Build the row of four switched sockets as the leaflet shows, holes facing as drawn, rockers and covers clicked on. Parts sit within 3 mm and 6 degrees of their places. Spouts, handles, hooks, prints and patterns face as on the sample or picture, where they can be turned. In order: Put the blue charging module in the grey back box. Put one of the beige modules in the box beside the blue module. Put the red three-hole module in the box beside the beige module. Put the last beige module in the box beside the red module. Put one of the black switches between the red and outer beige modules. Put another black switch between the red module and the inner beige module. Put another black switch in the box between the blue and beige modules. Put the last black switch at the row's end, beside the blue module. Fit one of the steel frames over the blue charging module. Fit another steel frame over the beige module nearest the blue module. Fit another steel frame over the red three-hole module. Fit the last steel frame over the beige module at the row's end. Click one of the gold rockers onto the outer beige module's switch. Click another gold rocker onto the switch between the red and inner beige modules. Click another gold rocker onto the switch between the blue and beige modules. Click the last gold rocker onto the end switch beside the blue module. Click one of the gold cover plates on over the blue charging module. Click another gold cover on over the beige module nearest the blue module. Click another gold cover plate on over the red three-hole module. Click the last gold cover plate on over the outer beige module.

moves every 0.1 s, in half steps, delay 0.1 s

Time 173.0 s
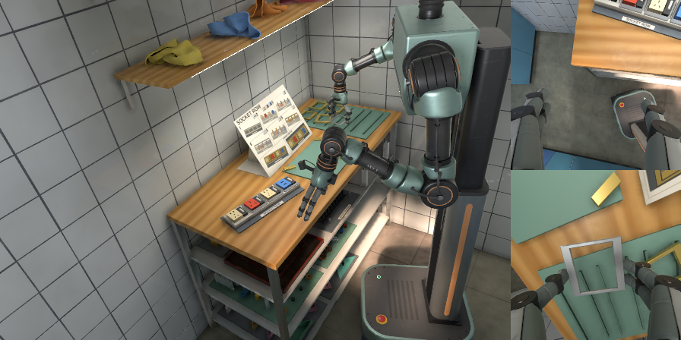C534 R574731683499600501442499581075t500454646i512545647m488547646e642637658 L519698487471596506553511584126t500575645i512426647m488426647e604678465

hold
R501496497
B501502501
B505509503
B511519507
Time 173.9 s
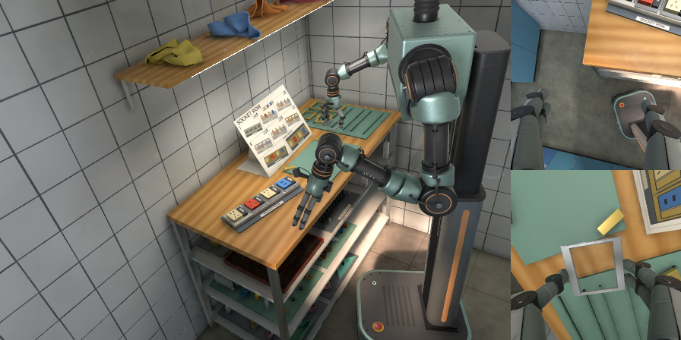C534 R562731672499600500439499579075t500454646i512545647m488547646e630637649 L513698475471595505550511586126t500575645i512426647m488426647e598678453

B530556520
B531559522
B532560522
B531558521
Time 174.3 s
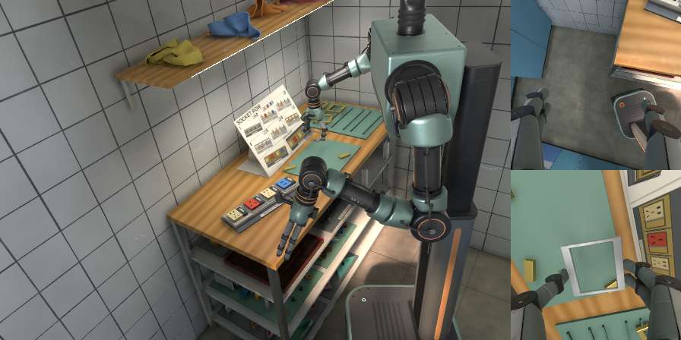C534 R536731647499600500435499576075t500454646i512545647m488547646e605637628 L499698447471596503545511589126t500575645i512426647m488426647e585678432

B530556520
B526550518
B523543515
B519535513
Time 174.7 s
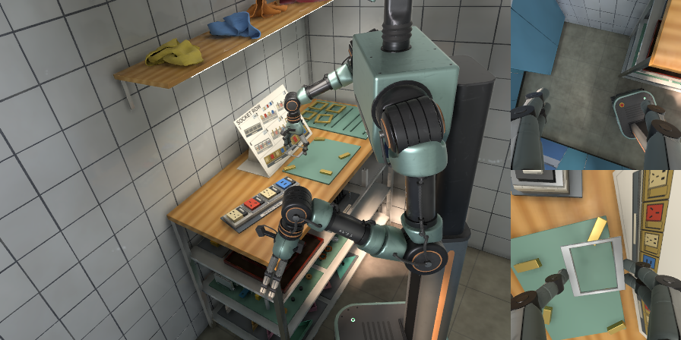C534 R512730620499600501430499572075t500454646i512545647m488547646e583637605 L486698418471596502540510591126t500575645i512426647m488426647e575678409

B514525509
B509516506
hold
hold
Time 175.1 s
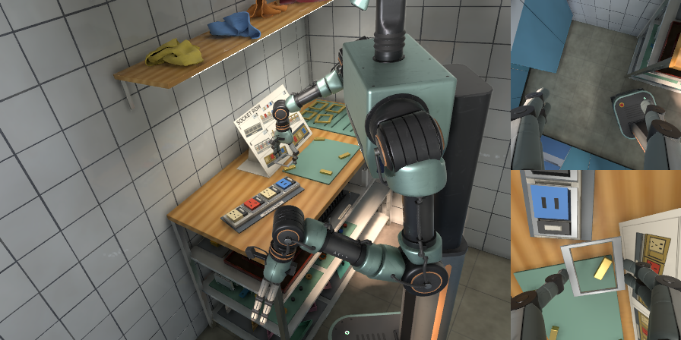C534 R501730606499600501428499570075t500454646i512545647m488547646e572637594 L481698403471596501537510592126t500575645i512426647m488426647e570678397

hold
hold
hold
hold
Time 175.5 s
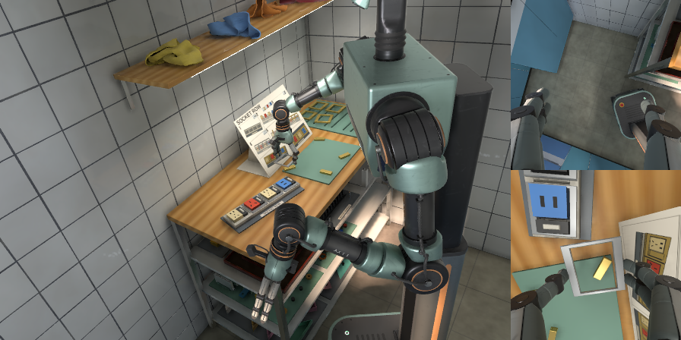C534 R501731608499600500428499569075t500454646i512545647m488547646e572637594 L482698405470595500537511592126t500575645i512426647m488426647e570678397

hold
hold
hold
hold
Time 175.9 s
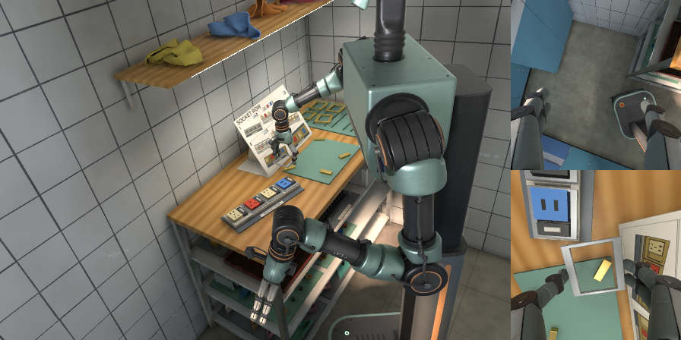C534 R501730607499600500428499569075t500454646i512545647m488547646e572637594 L481698404470596501537511592126t500575645i512426647m488426647e569678397

R501498497
R491496484
R479496470
R462496448500502500500
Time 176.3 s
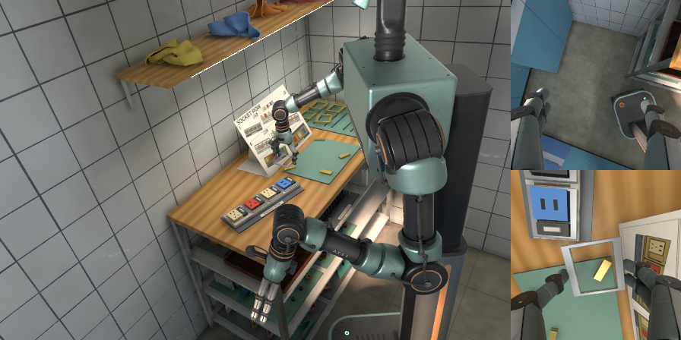C534 R500731606499600500428499570075t500454646i512545647m488547646e572638593 L482698404470596501537511592126t500575645i512426647m488426647e569678397

R448498430500506500500
R439498417500508500500
R434496410503508501500
R431496409503508501500
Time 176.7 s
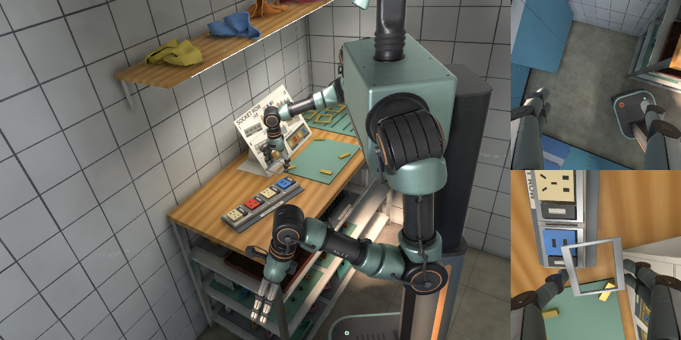C534 R490731593499600500431500572075t500454646i512545647m488547646e567652584 L481698404470596501537511592126t500575645i512426647m488426647e569678397

R432498406500508500500
R433498408500508500500
R434498410500508500500
R434498410500508500500
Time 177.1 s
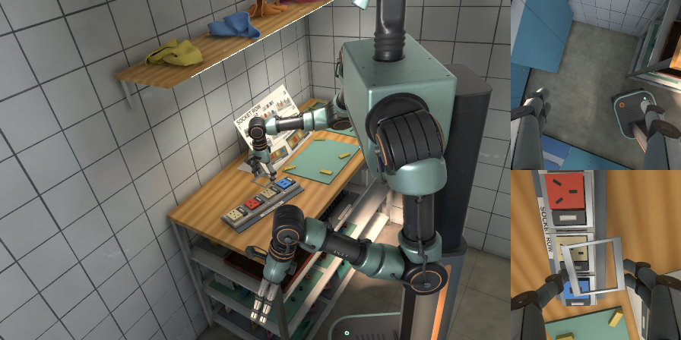C534 R475731573499600501435499576075t500454646i512545647m488547646e554666566 L481698404470596501537511592126t500575645i512426647m488426647e569678397

R434498410501508502500
R431498409501508502500
R435500412500508500500
R439508417500506500500
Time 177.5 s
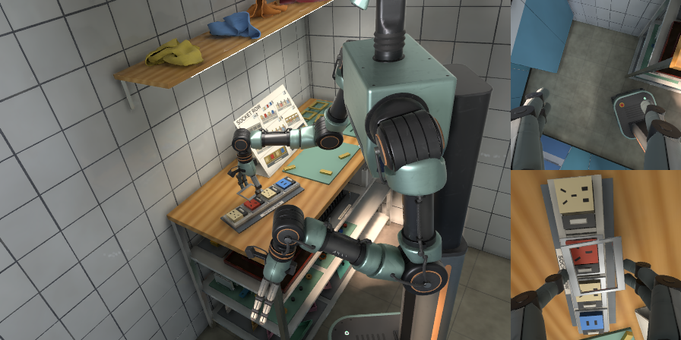C534 R460731555499600501440499580075t500454646i512545647m488547646e540672547 L481698404470596501537511592126t500575645i512426647m488426647e569678397

R448516428500504500500
R462520448
R481520473501502502500
R494518490
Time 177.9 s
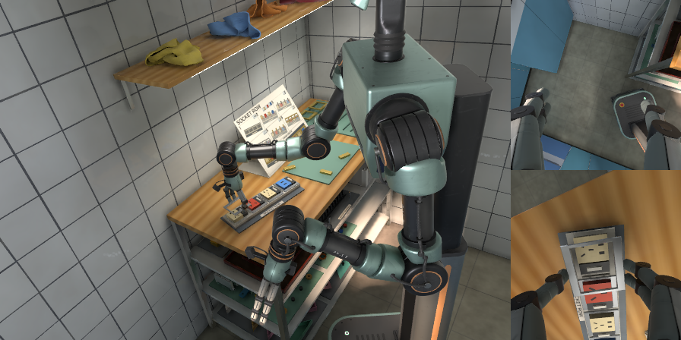C534 R448734540500600501442499582075t500454646i512545647m488547646e528671534 L481698404470596501537511592126t500575645i512426647m488426647e570678397

R501512497
R502504499
hold
hold
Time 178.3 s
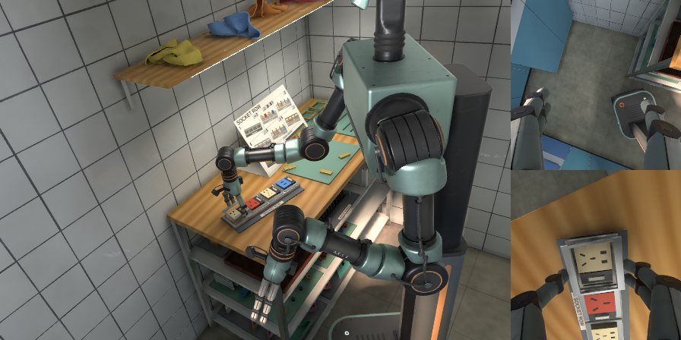C534 R447737538499600501443499582075t500454646i512545647m488547646e527670532 L482698404470595501537511592126t500575645i512426647m488426647e570678397

hold
R503498501
hold
R503500503
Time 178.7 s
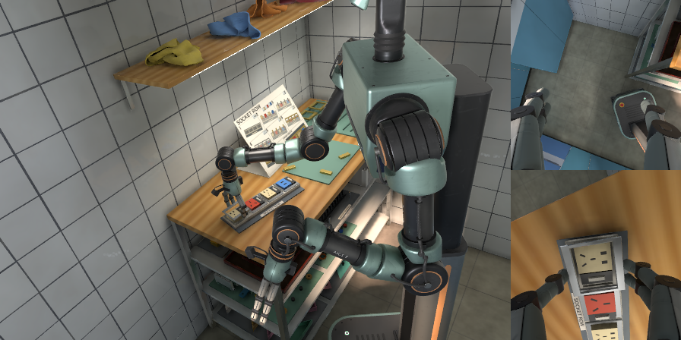C534 R447737538499600501443499582075t500454646i512545647m488547646e527670532 L481698404470596501537511592126t500575645i512426647m488426647e570678397

hold
R503498501
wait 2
R502504499498504501500
R501508497495506504500
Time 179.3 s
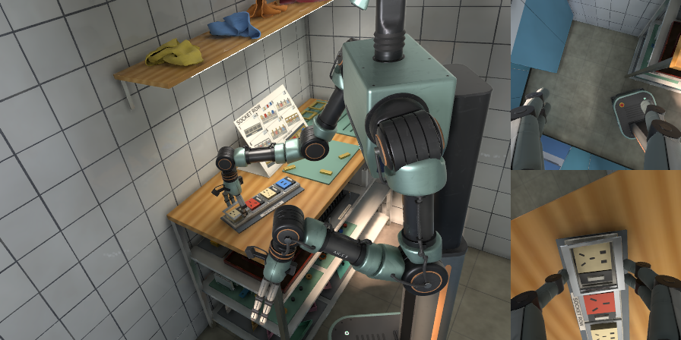C534 R447737538499600501443499582075t500454646i512545647m488547646e527670532 L481698404470596501537511592126t500575645i512426647m488426647e570678397

R501510497
R504508499
R504508500
R503510501
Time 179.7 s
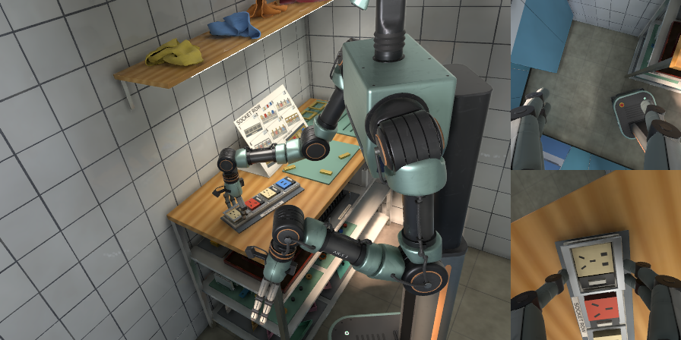C534 R448740538497600499445500584075t500454646i512545647m488547646e528671533 L481698404470596501537511592126t500575645i512426647m488426647e570678397

R503510501
R502510499
R502506499
hold
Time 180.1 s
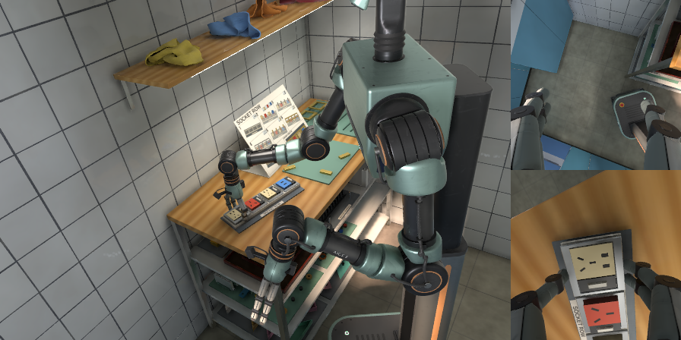C534 R448742538498600499445500584075t500454646i512545647m488547646e528671533 L481698404470596501537511592126t500575645i512426647m488426647e570678397

R502500499
hold
Rt500511499i500493499m500491500
Rt500504500i500498500m500497500
Rt500499500i500501500m500501500
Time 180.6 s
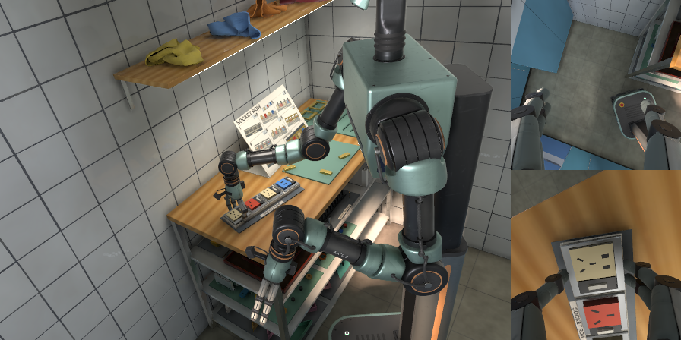C534 R448742538497600499445499584076t500453646i512545647m488548646e527670533 L482698404470596501537511592126t500575645i512426647m488426647e569678397

Rt500498500i500502500m500502500
Rt500497500i500503500m500503500
R502498499500502500500t500496500i500504500m500504500
Rt500495500i500505500m500504500
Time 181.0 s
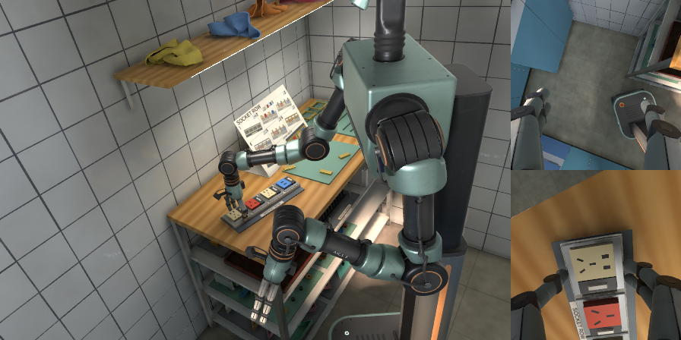C534 R448743538497600499445499584081t500451646i512548647m488550646e527670533 L481698404470596501537511592126t500575645i512426647m488426647e569678397

R503498501500500500500m500502500
Rt500498500m500500501
Rm500499500
R502496499
R502484499
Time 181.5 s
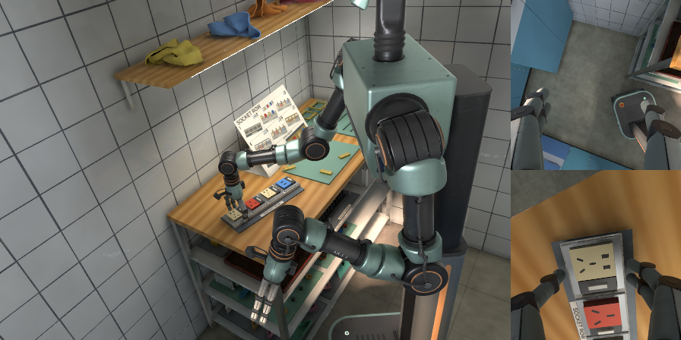C534 R448743538498600499445500584088t500447646i512552647m488552647e527670533 L481698404470596501537511592126t500575645i512426647m488426647e569678397

R504468505500502500500
R517452521500506500500
R532446541500516500500
R549456562500534500500
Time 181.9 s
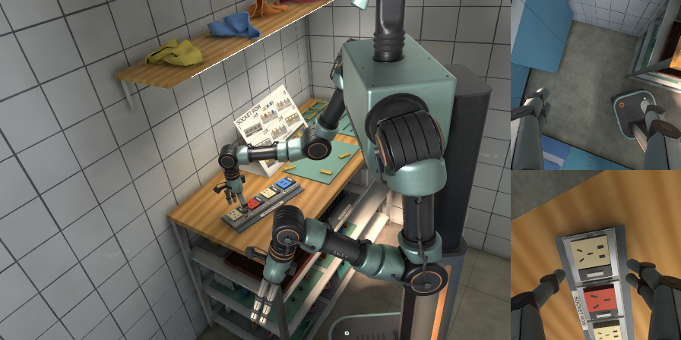C534 R450735541497600499448499586088t500447646i512552647m488552647e530671534 L481698404470596501537511592126t500575645i512426647m488426647e570678397

R560472579499554498500
R564488584499564498500
R562496585499566498500
R565500586499566498500
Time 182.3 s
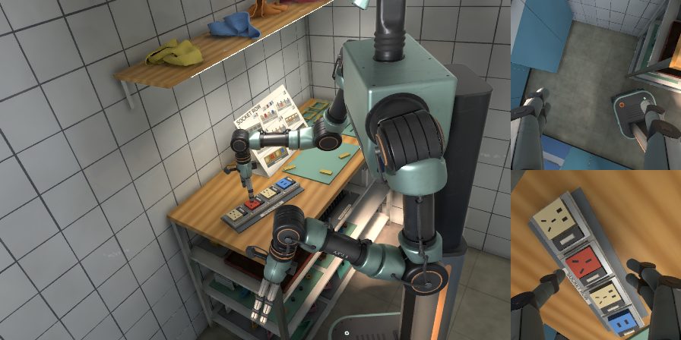C534 R462730557498600500485500599088t500447646i512552647m488552647e541672548 L482698404470596501537511592126t500575645i512426647m488426647e570678397

R563498582500566500500
R564498584502566499500
R565498586499568498500
R563498582499566498500
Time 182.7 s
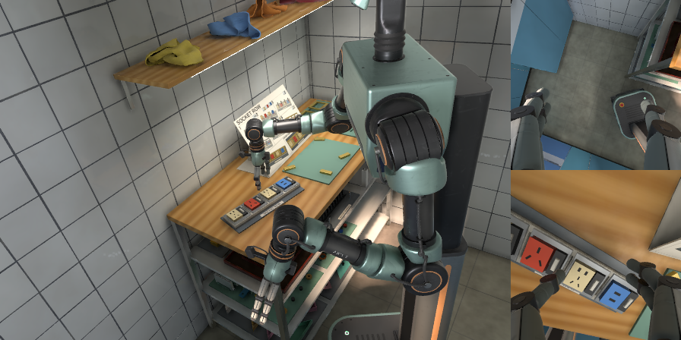C534 R475731576499600501533499594088t500447646i512552647m488552647e554667566 L481698404470596501537511592126t500575645i512426647m488426647e569678397

R564498584500568500500
R563498582500566500500
R564498584499568498500
R564500584499568498500
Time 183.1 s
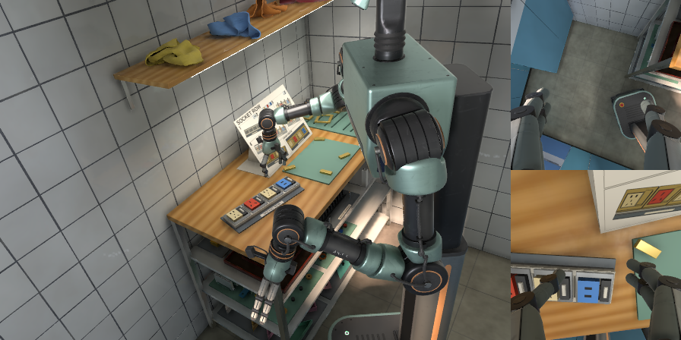C534 R488731594500600501574500568088t500447646i512552647m488552647e564654582 L481698404470596501537511592126t500575645i512426647m488426647e569678397

R564504584500564500500
R555514573500550500500
R546524561500534500500
R529526536500518500500
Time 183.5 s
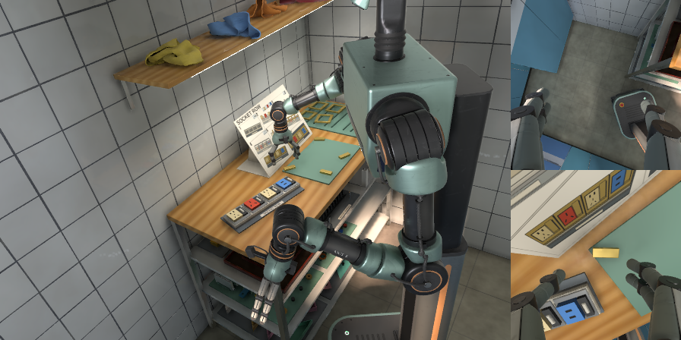C534 R501733611500600500595500532088t500447646i512552647m488552647e570642591 L482698404470596501537511592126t500575645i512426647m488426647e569678397

R517524517
R509518505
R504510500
hold
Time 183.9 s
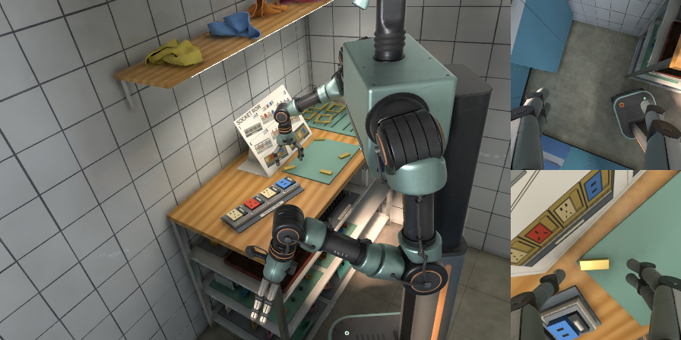C534 R504738615500600500596500527088t500447646i512552647m488552647e570643590 L481698404470596501537511592126t500575645i512426647m488426647e569678397

hold
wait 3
R502498495
hold
R500496496
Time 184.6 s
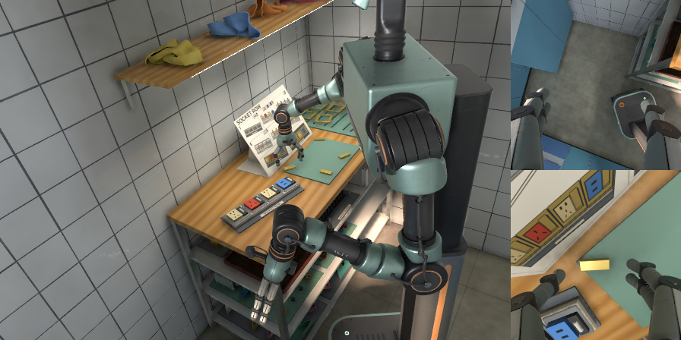C534 R504739614500600500596500527088t500447646i512552647m488552647e570644590 L481698404470596501537511592126t500575645i512426647m488426647e569678397

R501496497
hold
Rt500504500i500496500m500496500
Rt500512500i500489500m500489500
Rt500504500i500497500m500497500
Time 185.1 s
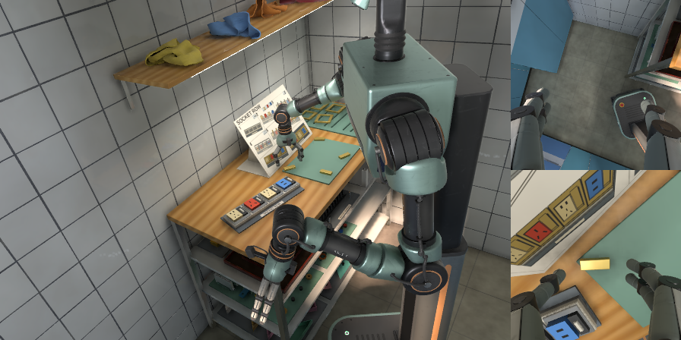C534 R504738614500600500596500527085t500448646i512550647m488550646e570644590 L481698404470596501537511592126t500575645i512426647m488426647e569678397

Ri500498500m500498500
Rt500504500i500495500m500495500
Rt500501500i500496500m500495500
Rt500501500i500497500m500497500
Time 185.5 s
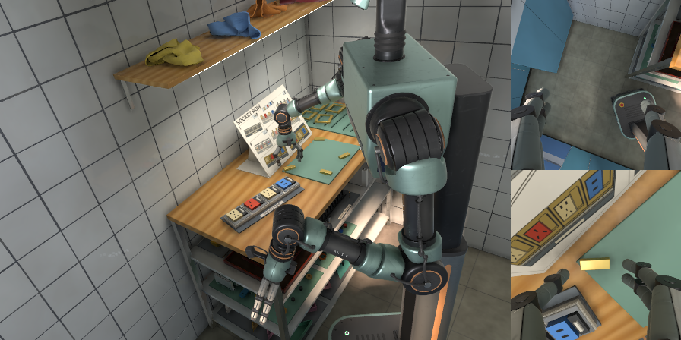C534 R504738614500600500596500527073t500454646i512544647m488544647e570644590 L481698404470596501537511592126t500575645i512426647m488426647e569678397

Rt500503500i500497500m500498500
Rt500504500i500497500m500497500
Rt500509499i500493499m500493499
Rt500501500i500499500m500499500
Rt500499500
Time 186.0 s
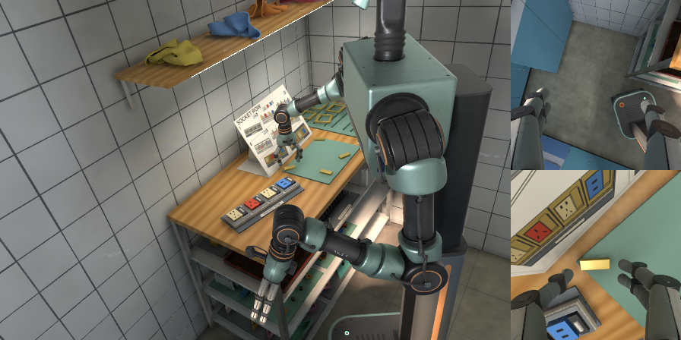C534 R504738614500600500596500527061t500460645i512539646m488538646e570644590 L481698404470596501537511592126t500575645i512426647m488426647e569678397

Rt500498500
R502508499
R504518499
R504522499
R501522497501500502500
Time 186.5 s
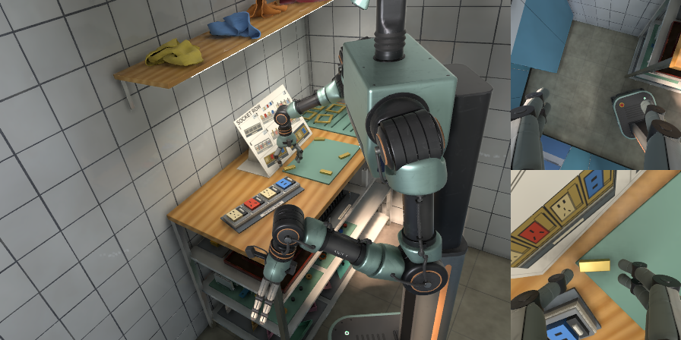C534 R504741614501600500596500527064t500459645i512540647m488540647e570646588 L481698404470596501537511592126t500575645i512426647m488426647e569678397

R501522497
R502520499
R501510497
hold
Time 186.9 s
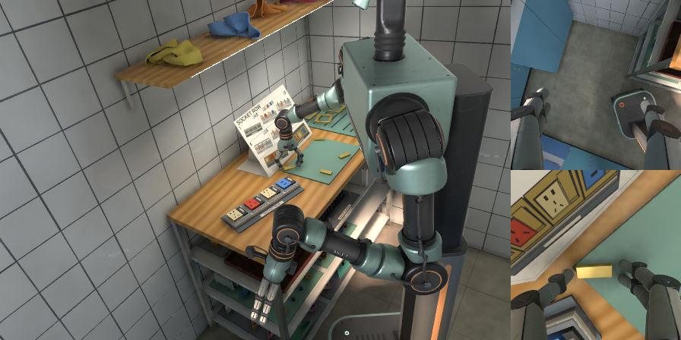C534 R504746614500600500596500527064t500459645i512540647m488540647e568650585 L481698404470596501537511592126t500575645i512426647m488426647e569678397

hold
hold
R502498499t500505500i500495500m500495500
hold
Rt500505500i500495500m500495500
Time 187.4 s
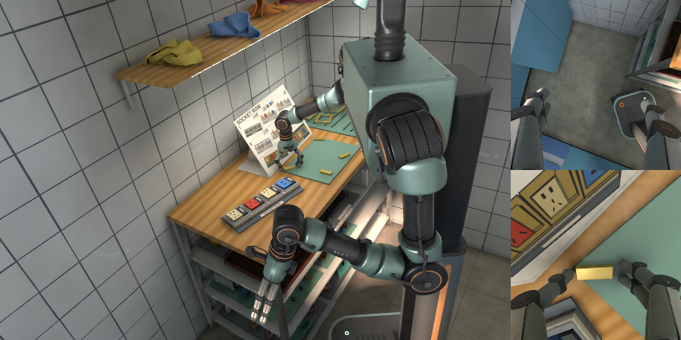C534 R504746614500600500596500527063t500459645i512540647m488540647e568650585 L481698404470596501537511592126t500575645i512426647m488426647e569678397

Rt500505500i500495500m500495500
Rt500506499i500495499
Rt500520495i500485497m500485497
Rt500530490i500477494m500476494
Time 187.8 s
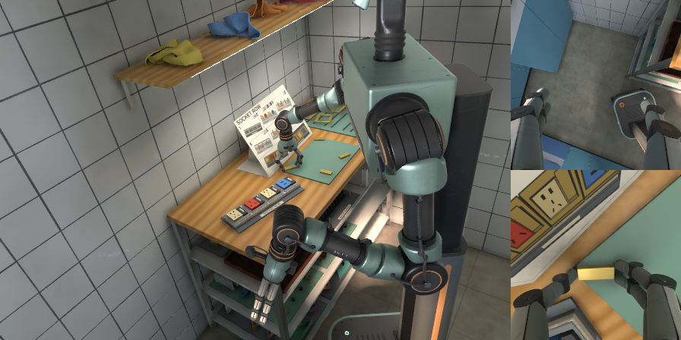C534 R504746615500600500596500527052t500465645i512534647m488534647e568650585 L481698404470596501537511592126t500575645i512426647m488426647e569678397

Rt500527491i500479495m500477494
Rt500523494i500481496m500480496
Rt500514497i500500501m500483497
R501490497t500508499i500510503m500486498
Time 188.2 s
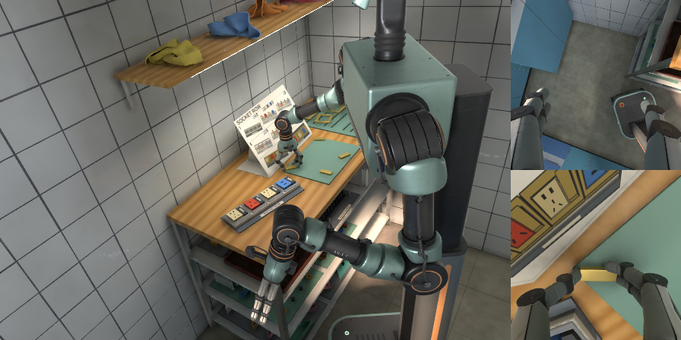C534 R504746614500600500596500527039t500472644i512519643m488536647e568650585 L481698404470596501537511592126t500575645i512426647m488426647e569678397

R501476497t500505499i500512503m500488498
R496456491500496500500t500502499i500511502m500490498
R486434475500486500500t500501500i500507501m500491499
R473434455500470500500t500500501i500502500m500493499
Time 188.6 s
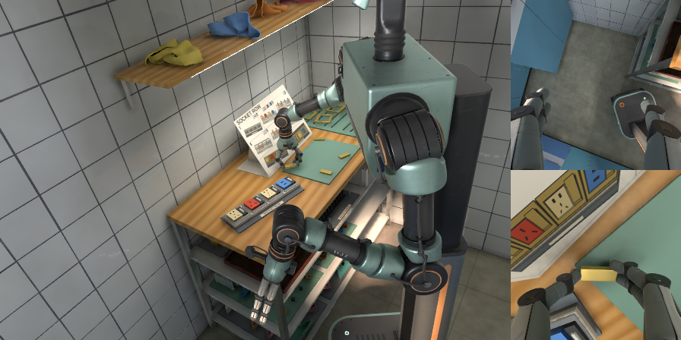C534 R503742614500600500596500528045t500470645i512529646m488536647e569647588 L481698404470596501537511592126t500575645i512426647m488426647e569678397

R460448436500450500500t500500501i500499499m500494499
R451470425500438500500i500499500m500495499
R444484419500430500500t500501499
R443494417500430500500i500501500m500497500
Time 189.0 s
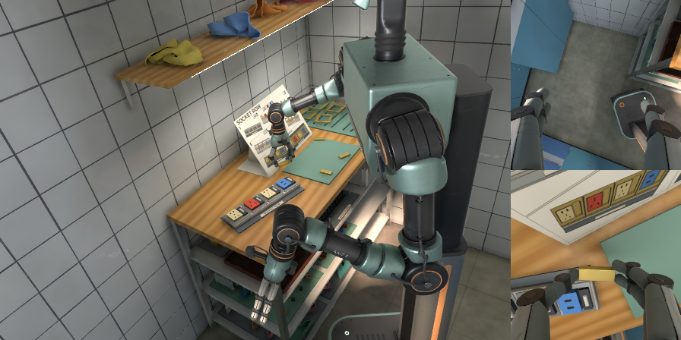C534 R495731602500600501582500557048t500467646i512530646m488534647e569646589 L482698404470595501537511592126t500575645i512426647m488426647e569678397

R445496421500432500500
R444498419500432500500t500501500
R447498420500434500500t500503500i500499500m500495499
R447498420500434500500t500506499i500497500m500493499
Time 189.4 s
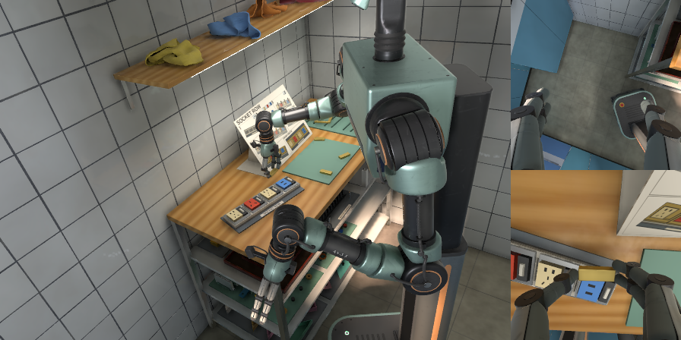C534 R482731585500600500543500590049t500467645i512531646m488534647e561660576 L481698404470596501537511592126t500575645i512426647m488426647e569678397

R447498420500432500500t500507499i500496500m500492499
R444498419500430500500m500493499
R444498419500430500500t500504499i500499500m500494499
R447498420501432502500t500503499i500501500m500495499
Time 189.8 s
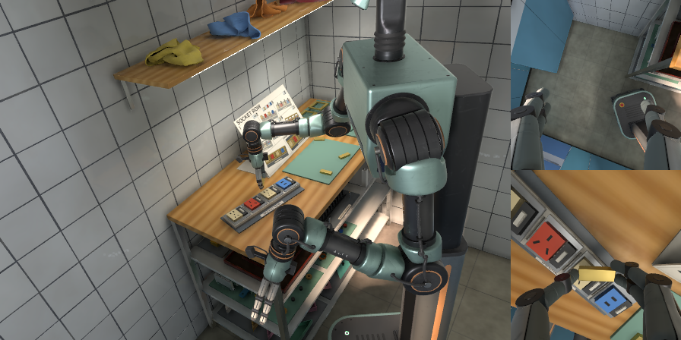C534 R471731568500600500495500600046t500468645i512528646m488534647e550669560 L481698404470596501537511592126t500575645i512426647m488426647e569678397

R447498420501432502500t500502500i500502500
R447498422500438500500t500502500m500496500
R449498426500450500500i500502500
R458498439500468500500t500502500
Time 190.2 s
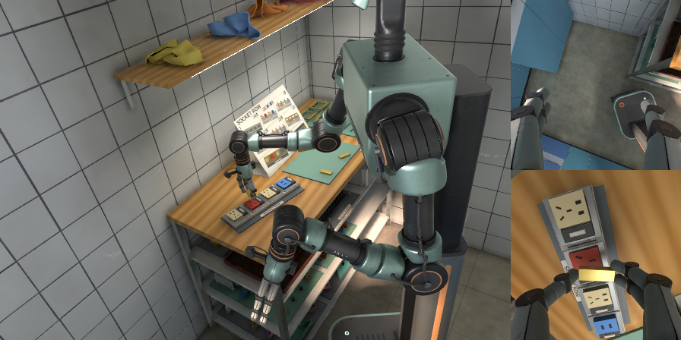C534 R458731551500600500449500586047t500467645i512529646m488534647e538672544 L481698404470596501537511592126t500575645i512426647m488426647e569678397

R472498457m500497499
R485498474500496500500
R492498486i500501500
R498498494t500502500m500497500
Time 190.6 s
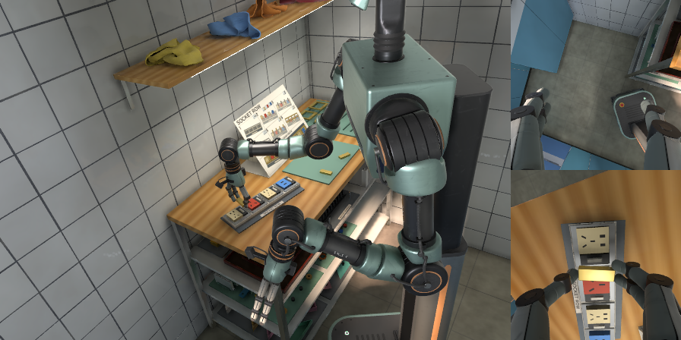C534 R451731541500600500437500578048t500466646i512530646m488534647e531672536 L481698404470596501537511592126t500575645i512426647m488426647e570678397

hold
hold
R502498499
hold
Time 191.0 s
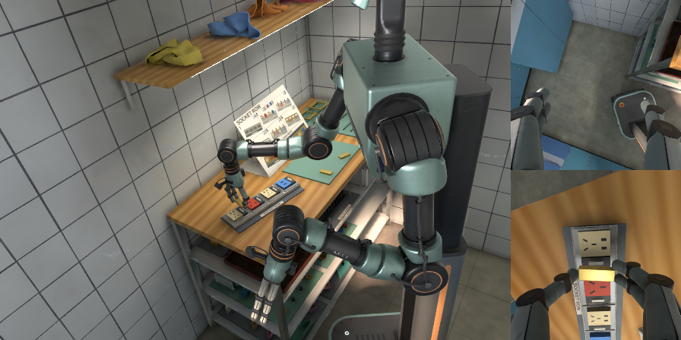C534 R451731541500600500437500578049t500466646i512531646m488534647e530671535 L481698404470596501537511592126t500575645i512426647m488426647e570678397

hold
hold
R503498501
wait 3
R499502498504494494500
R496506495507488486500
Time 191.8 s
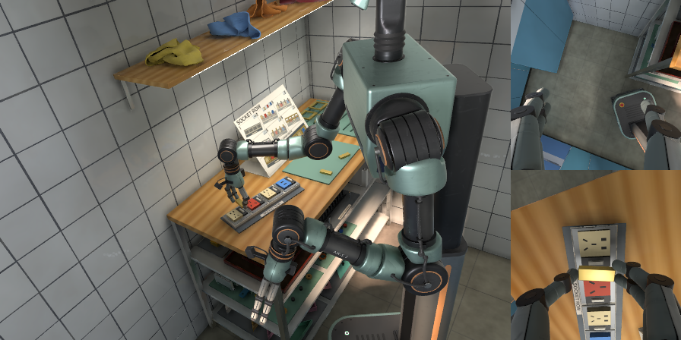C534 R451731541501600501437500577049t500466646i512531646m488534647e530671535 L481698404470596501537511592126t500575645i512426647m488426647e569678397

R495512493507488484500
R497516493506490487500
R500518496505494491500
R502518499
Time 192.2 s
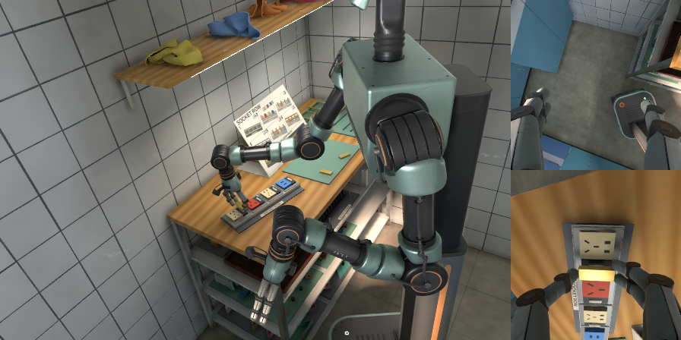C534 R450734540511599506431503572049t500466646i512531646m488534647e524668532 L481698404470596501537511592126t500575645i512426647m488426647e569678397

R503516501
R503516501
hold
R502502499
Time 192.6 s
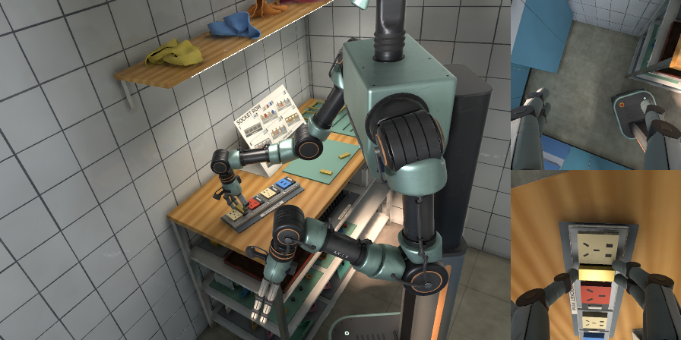C534 R450738540511599507430503572049t500466646i512530646m488534647e522668531 L482698404470595501537511592126t500575645i512426647m488426647e570678397

hold
hold
Rt500501500m500499500
Rt500501500m500500501
Rt500498500i500502500m500502500
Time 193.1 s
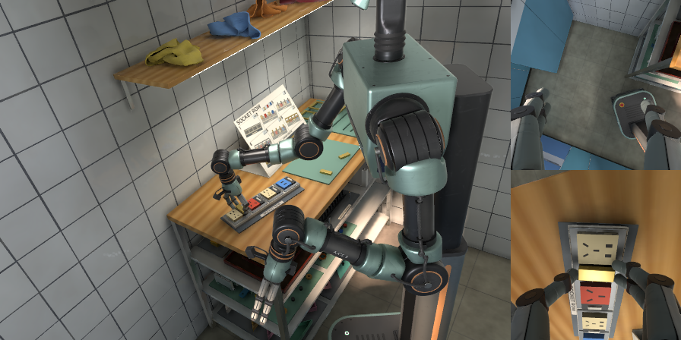C534 R450738540511599507431503572049t500466646i512531646m488534647e522668531 L482698404470596501537511592126t500575645i512426647m488426647e569678397

Rt500497500i500503500m500503500
Rt500495500i500505500m500504499
Rt500494500i500507501m500505500
Rt500496500i500508501m500503500
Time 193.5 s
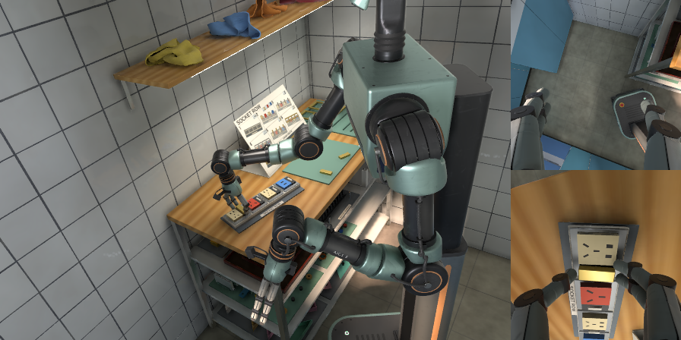C534 R450738540511599507431503572055t500463646i512534646m488537647e522668530 L481698404470596501537511592126t500575645i512426647m488426647e569678397

Ri500505501m500501500
Ri500502500
hold
R503494501
R503486501
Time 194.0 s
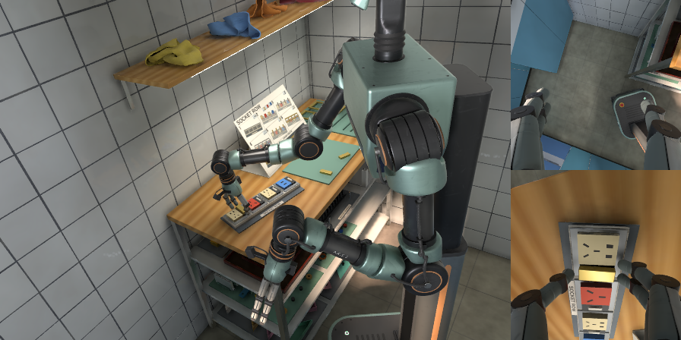C534 R450738540511599507431503572062t500460646i512539647m488539647e522668531 L481698404470596501537511592126t500575645i512426647m488426647e570678397

R500482506497506508500
R500484515489514522500
R493488526489514522500
R484492535494508511500
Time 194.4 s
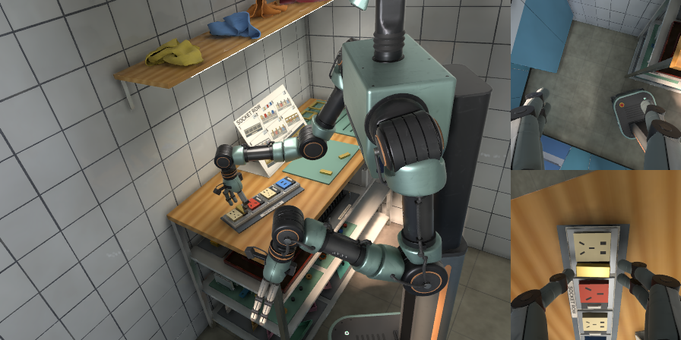C534 R450735542503600502435500576062t500460646i512539647m488539647e526670533 L481698404470596501537511592126t500575645i512426647m488426647e570678397

R475496534
R478502526
R486504514
R497506503
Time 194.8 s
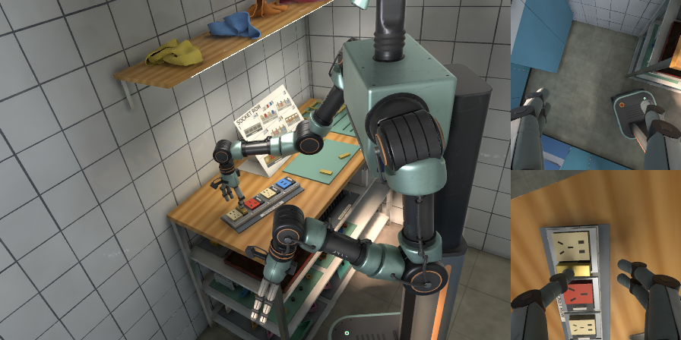C534 R445736548500600500437500577062t500460646i512539647m488539647e524667538 L481698404470596501537511592126t500575645i512426647m488426647e569678397

R502508499
R504516499t500500499
R504524500
R504530500t500501500
